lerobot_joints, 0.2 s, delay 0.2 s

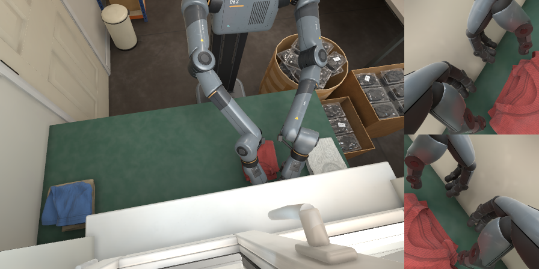R joints 75 21 -88 44 71 -31 27, 786 -40 62, 8 -1 -100, 91 41 6, 46, tips 17 15 124, 26 78 124, 6 78 124, -15 78 121. L joints 60 19 -50 47 49 -44 10, 784 79 64, 8 1 -100, -90 43 -7, 46, tips 17 -16 124, 26 -78 125, 6 -78 125, -15 -78 121. Torso joints 645. Base. Camera 910 -296 974, -37 5 -93, 12 99 1
{"right_j1.pos": 75.3, "right_j2.pos": 20.7, "right_j3.pos": -88.1, "right_j4.pos": 44.4, "right_j5.pos": 71.4, "right_j6.pos": -31.4, "right_j7.pos": 27.3, "right_grip.pos": 48, "right_thumb_x.pos": 16.9, "right_thumb_y.pos": 15.5, "right_thumb_z.pos": 123.6, "right_index_x.pos": 26.4, "right_index_y.pos": 77.9, "right_index_z.pos": 124.4, "right_middle_x.pos": 5.6, "right_middle_y.pos": 78.2, "right_middle_z.pos": 124.1, "right_ring_x.pos": -15.4, "right_ring_y.pos": 78.3, "right_ring_z.pos": 121.3, "left_j1.pos": 60.2, "left_j2.pos": 19.4, "left_j3.pos": -50.3, "left_j4.pos": 47.2, "left_j5.pos": 48.5, "left_j6.pos": -43.6, "left_j7.pos": 10.0, "left_grip.pos": 48, "left_thumb_x.pos": 17.1, "left_thumb_y.pos": -15.5, "left_thumb_z.pos": 123.8, "left_index_x.pos": 26.3, "left_index_y.pos": -77.6, "left_index_z.pos": 124.7, "left_middle_x.pos": 5.6, "left_middle_y.pos": -78.2, "left_middle_z.pos": 124.6, "left_ring_x.pos": -15.4, "left_ring_y.pos": -78.4, "left_ring_z.pos": 121.3, "t1.pos": 644.6, "forward.pos": 0.0, "left.pos": 0.0, "turn_left.pos": 0.0}

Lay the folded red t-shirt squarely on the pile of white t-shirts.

{"right_j1.pos": 75.7, "right_j2.pos": 22.6, "right_j3.pos": -88.0, "right_j4.pos": 47.4, "right_j5.pos": 69.8, "right_j6.pos": -32.0, "right_j7.pos": 29.2, "right_grip.pos": 49, "right_thumb_x.pos": 17.0, "right_thumb_y.pos": 15.2, "right_thumb_z.pos": 123.1, "right_index_x.pos": 26.5, "right_index_y.pos": 78.0, "right_index_z.pos": 124.4, "right_middle_x.pos": 5.6, "right_middle_y.pos": 78.4, "right_middle_z.pos": 124.2, "right_ring_x.pos": -15.2, "right_ring_y.pos": 78.4, "right_ring_z.pos": 121.2, "left_j1.pos": 59.6, "left_j2.pos": 20.7, "left_j3.pos": -49.9, "left_j4.pos": 50.3, "left_j5.pos": 47.5, "left_j6.pos": -44.9, "left_j7.pos": 11.4, "left_grip.pos": 48, "left_thumb_x.pos": 17.0, "left_thumb_y.pos": -15.6, "left_thumb_z.pos": 123.8, "left_index_x.pos": 26.4, "left_index_y.pos": -77.5, "left_index_z.pos": 124.7, "left_middle_x.pos": 5.6, "left_middle_y.pos": -78.3, "left_middle_z.pos": 124.6, "left_ring_x.pos": -15.6, "left_ring_y.pos": -78.5, "left_ring_z.pos": 121.3, "t1.pos": 644.6, "forward.pos": 0.0, "left.pos": 0.0, "turn_left.pos": 0.0}
